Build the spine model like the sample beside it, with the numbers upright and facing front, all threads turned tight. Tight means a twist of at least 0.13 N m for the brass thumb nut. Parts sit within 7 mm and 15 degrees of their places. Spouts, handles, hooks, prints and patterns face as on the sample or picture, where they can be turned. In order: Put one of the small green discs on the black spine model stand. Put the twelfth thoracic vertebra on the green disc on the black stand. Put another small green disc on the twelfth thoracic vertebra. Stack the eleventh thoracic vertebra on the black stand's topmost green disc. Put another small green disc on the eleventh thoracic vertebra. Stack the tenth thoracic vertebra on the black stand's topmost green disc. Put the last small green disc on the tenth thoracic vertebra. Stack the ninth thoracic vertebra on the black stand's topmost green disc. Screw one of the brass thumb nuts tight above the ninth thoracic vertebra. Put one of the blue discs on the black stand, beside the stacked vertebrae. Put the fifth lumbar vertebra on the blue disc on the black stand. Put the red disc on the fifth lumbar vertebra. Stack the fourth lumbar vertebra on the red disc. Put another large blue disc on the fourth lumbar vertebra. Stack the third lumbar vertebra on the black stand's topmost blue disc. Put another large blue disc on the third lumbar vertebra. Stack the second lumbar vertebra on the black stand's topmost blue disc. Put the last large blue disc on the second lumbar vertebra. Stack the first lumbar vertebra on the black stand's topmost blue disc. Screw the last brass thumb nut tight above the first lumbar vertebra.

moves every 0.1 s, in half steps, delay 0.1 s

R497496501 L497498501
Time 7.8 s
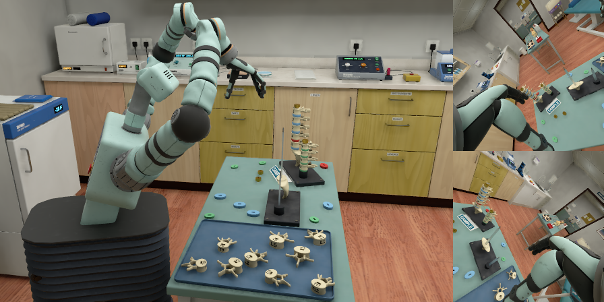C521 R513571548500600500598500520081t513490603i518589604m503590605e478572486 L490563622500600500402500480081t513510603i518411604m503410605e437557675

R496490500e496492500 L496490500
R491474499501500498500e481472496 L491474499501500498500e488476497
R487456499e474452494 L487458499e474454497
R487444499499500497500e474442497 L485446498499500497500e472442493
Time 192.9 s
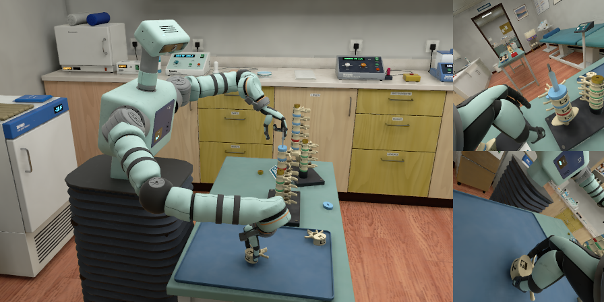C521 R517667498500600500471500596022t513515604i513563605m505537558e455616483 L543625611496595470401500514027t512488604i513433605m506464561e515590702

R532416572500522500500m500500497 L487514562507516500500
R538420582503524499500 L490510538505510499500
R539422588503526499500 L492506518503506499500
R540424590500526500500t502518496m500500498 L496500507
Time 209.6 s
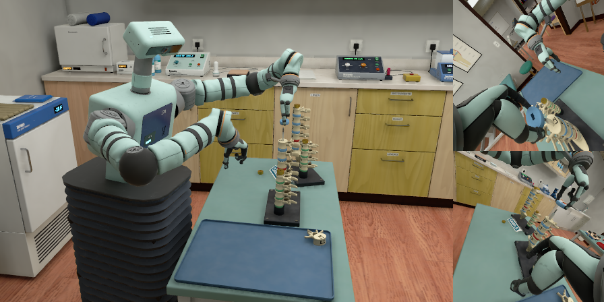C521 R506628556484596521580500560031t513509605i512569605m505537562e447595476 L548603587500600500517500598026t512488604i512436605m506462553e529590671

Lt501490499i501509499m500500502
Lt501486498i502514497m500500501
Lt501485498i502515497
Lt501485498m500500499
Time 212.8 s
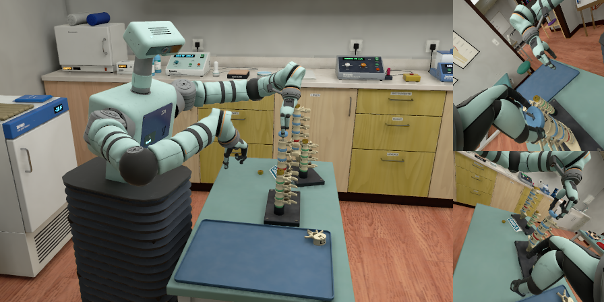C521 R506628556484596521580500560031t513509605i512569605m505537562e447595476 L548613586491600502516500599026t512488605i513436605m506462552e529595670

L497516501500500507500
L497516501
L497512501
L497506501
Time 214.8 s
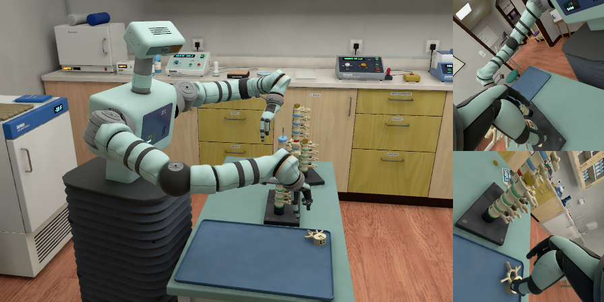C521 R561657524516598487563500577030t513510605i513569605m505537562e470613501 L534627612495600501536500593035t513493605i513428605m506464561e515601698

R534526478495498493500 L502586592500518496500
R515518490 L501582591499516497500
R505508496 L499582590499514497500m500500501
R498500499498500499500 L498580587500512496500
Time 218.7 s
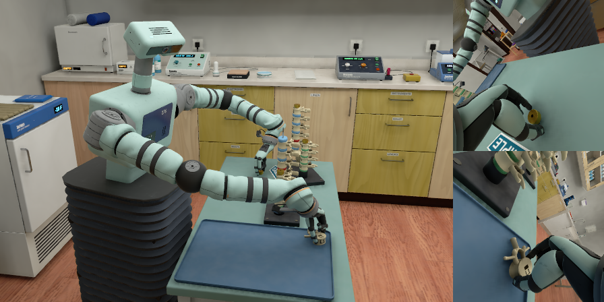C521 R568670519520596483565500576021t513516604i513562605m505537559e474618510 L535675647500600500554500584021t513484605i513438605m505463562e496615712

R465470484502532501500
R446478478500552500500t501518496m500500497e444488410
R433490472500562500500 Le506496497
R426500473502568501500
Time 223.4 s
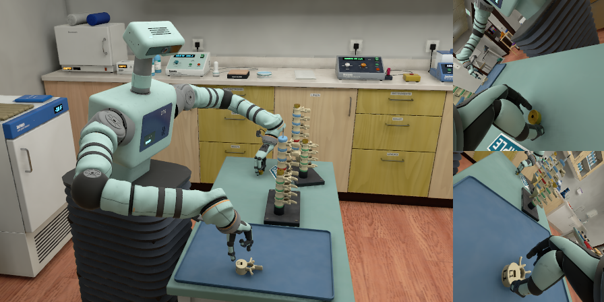C521 R509663488504600497558500582032t513509604i513569606m505536562e425607469 L534675647500600500554500584021t513484605i513438605m505463562e497614712

R499486495503438506500
R499498497501456505500
R498508499500474504500
R498510499499488502500
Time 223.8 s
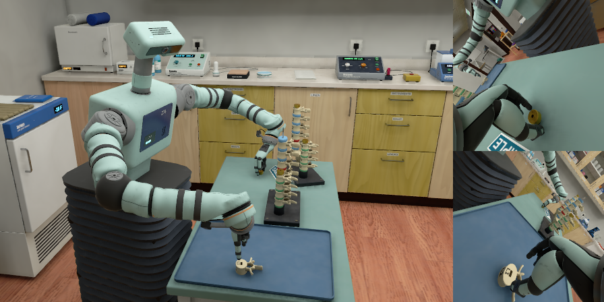C521 R509661487501600501520499598032t513509604i513569606m505536562e436609472 L534675647500600500554500584021t513484605i513438605m505463562e497614712

R498504499499496502500
hold
hold
hold
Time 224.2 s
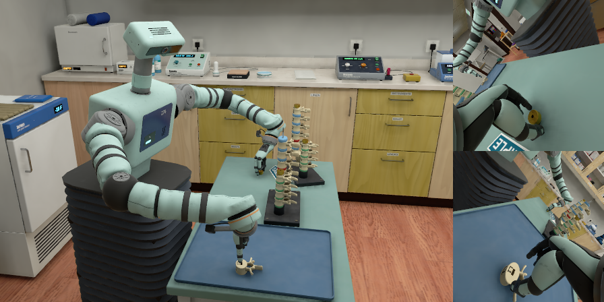C521 R509663487500600500516500599032t513509604i513569606m505536562e437609473 L534675647500600500554500584021t513484605i513438605m505463562e497614712

hold
hold
R500498500
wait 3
R497508501
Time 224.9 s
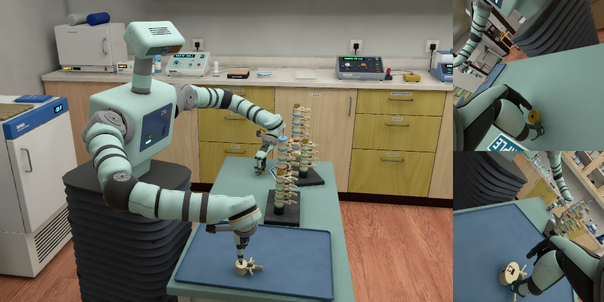C521 R509663487500600500516500599032t513509604i513569606m505536562e437610473 L534675647500600500554500584021t513484605i513438605m505463563e497614712

R496520500
R496532500
R497538501
R497528501
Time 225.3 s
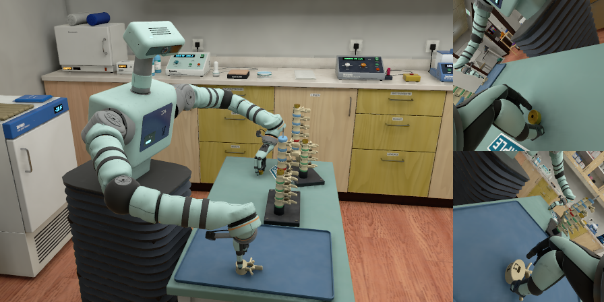C521 R509670487500600500516500599032t513509604i513569606m505536562e437613474 L534675647500600500554500584021t513484605i513438605m505463562e497614712

R497516501
R497506501
R497500501
hold
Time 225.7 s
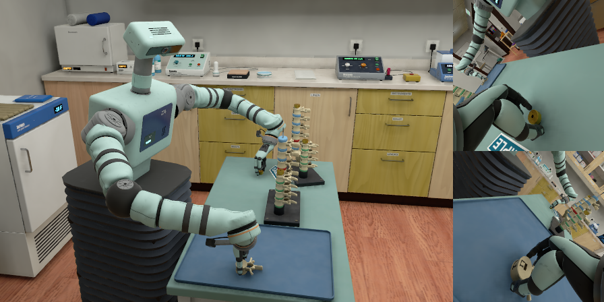C521 R509673487500600500516500599032t513509604i513569606m505536562e438615475 L534675647500600500554500584021t513484605i513438605m505463562e497614712

hold
Rt500503500i500498500
Rt500505500i500492500
R499498502499500502500t500505500i500491500
Rt500505500i500495500
Rt500499500
Rt501507499i501492498m500500499
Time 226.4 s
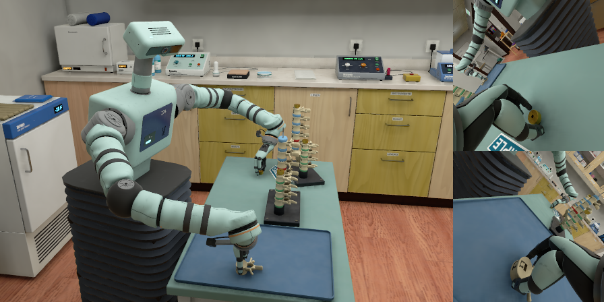C521 R509673487499600500516501599025t513512604i512563606m505536562e438615475 L534675647500600500554500584021t513484605i513438605m505463562e497614712

Rt501513498i502485497m500500497
R497494501t501519496i502482495
R500480504501500498500t501518497i502483496m500500497
R503462515t501519497i502482496m500500497
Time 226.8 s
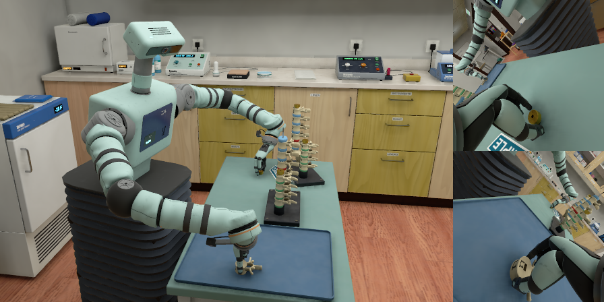C521 R509671487500600500516500599023t513514604i513561605m505536559e438614474 L534675647500600500554500584021t513484605i513438605m505463563e497614712

R515446541501504498500t501516498i502485497
R528434567t501510499i501490498m500500497
R534432585500506500500t501508499i501492498e531470506
R536436593500506500500t501509498i501491498m500500497e537470512
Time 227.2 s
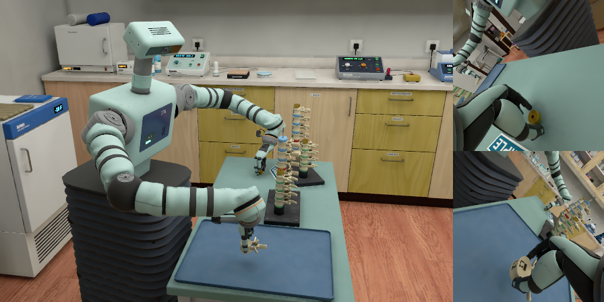C521 R516657504500600499520501598023t513513605i513562605m505537556e441608474 L534675647500600500554500584021t513484605i513438605m505463562e497614712

R538436594501504498500t501511498i501489498
R538436594501504498500t501513498i501487498m500500498
R536434593500504500500t501511499i501489498m500501498
R535430592500504500500t501508499i501492498
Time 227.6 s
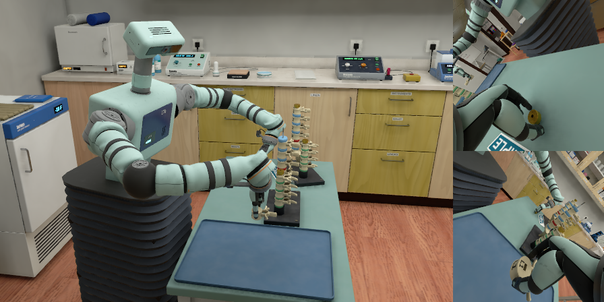C521 R524644522500600499523501597023t513513604i513561605m505537554e451602479 L534675647500600500554500584021t513484605i513438605m505463562e497614712

R534430589501504498500
R534428589503504499500i501492499
R532426588t500509499
R532424588501502498500t500510499i501491499e555454553
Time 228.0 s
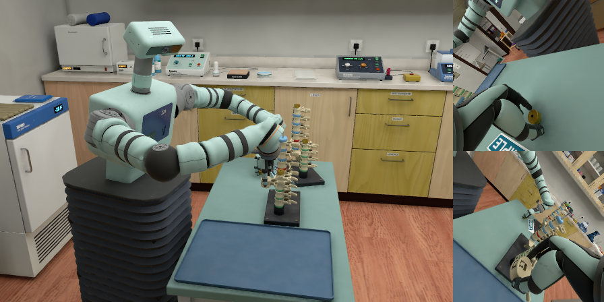C521 R532629542500600500525500597024t513513604i513562605m505538553e463594488 L534675647500600500554500584021t513484605i513438605m505463562e497614712

R532426588501504498500t500509499e552450558
R530426587
R530426587501504498500t501511499i501489498
R529430589t501513498i501487497
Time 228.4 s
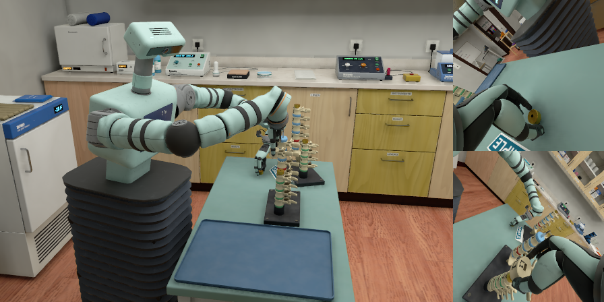C521 R540611565500600500528500596024t513513604i513562606m505538553e474583503 L535675647500600500554500584021t513484605i513438605m505463562e497614712

R528434591501504498500t501515497i502485496
R526442587t501517497i502483496
R522458573501502498500t501519496i502482495
R517474558501504498500
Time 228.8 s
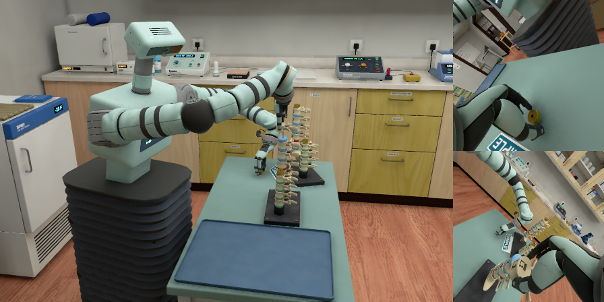C521 R546600583500600500530500595023t513514604i512561605m505538553e481575522 L535675647500600500554500584021t513484605i513438605m505463562e497614712

R509494536
R503508515t501516497i502485497
Rt501510499i502491499
R498500499t501508499i502492499
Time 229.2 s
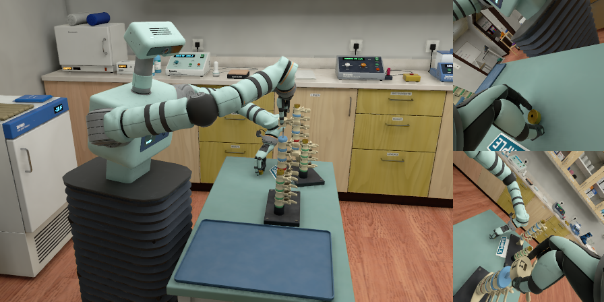C521 R548601587500600500531500595023t513514604i512561605m505538553e482575527 L535675647500600500554500584021t513484605i513438605m505463562e497614712

hold
Rt500508499
hold
hold
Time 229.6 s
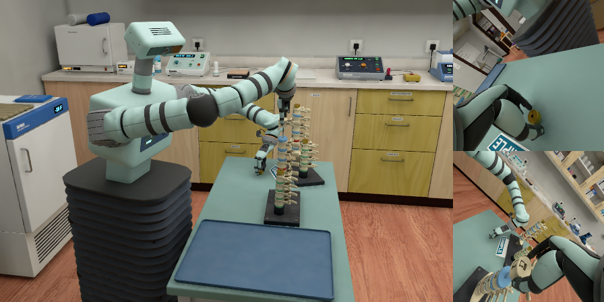C521 R548602587500600500531500595024t513514604i513562606m505538553e482575527 L534675647500600500554500584021t513484605i513438605m505463562e497614712

R495498497
R493498496
hold
hold
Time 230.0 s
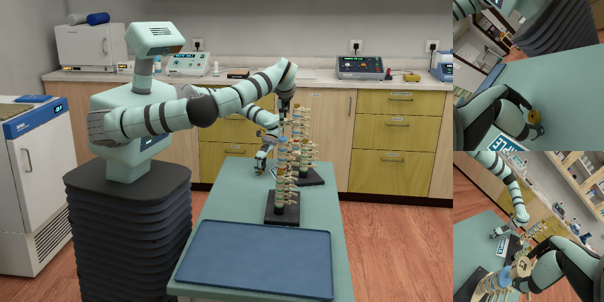C521 R547602587500600500531500595024t513514604i513562606m505538553e482576526 L534675647500600500554500584021t513484605i513438605m505463563e497614712

hold
R498498499500502500500
R503500499500504500500
R503504499500506500500
R500506500
